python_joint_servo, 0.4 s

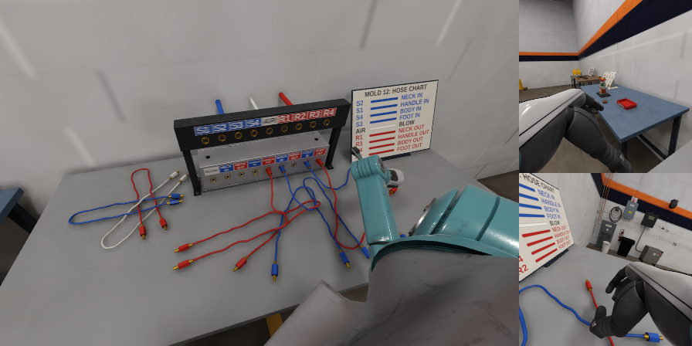R joints 0 18 49 100 -28 -83 89, 217 -712 919, 22 -38 -90, -66 -74 14, 17, tips 17 24 107, 17 69 108, 6 43 74. L joints -36 42 38 134 19 -48 86, 392 472 1067, 68 -21 -70, -52 -82 -26, 72, tips 15 12 123, 16 -106 124, 6 -44 74. Torso joints 386. Base. Head -42 42. Camera 103 -60 1449, 55 -49 -67, -67 -74 0
right.servo_j([0.002, 0.316, 0.857, 1.739, -0.489, -1.445, 1.552])
right.gripper.move(0.017)
right.move_thumb(0.017, 0.024, 0.107)
right.move_index(0.017, 0.069, 0.108)
right.move_middle(0.006, 0.043, 0.074)
left.servo_j([-0.633, 0.740, 0.663, 2.345, 0.336, -0.844, 1.503])
left.gripper.move(0.072)
left.move_thumb(0.015, 0.012, 0.123)
left.move_index(0.016, -0.106, 0.124)
left.move_middle(0.006, -0.044, 0.074)
torso.move(0.386)
base.move(0.000, 0.000, 0.000)
head.move(-0.733, 0.735)

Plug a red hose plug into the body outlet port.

right.servo_j([0.003, 0.317, 0.856, 1.736, -0.492, -1.444, 1.553])
right.move_middle(0.006, 0.044, 0.073)
left.servo_j([-0.634, 0.740, 0.664, 2.345, 0.338, -0.843, 1.502])
base.move(0.001, 0.001, 0.001)
head.move(-0.732, 0.734)
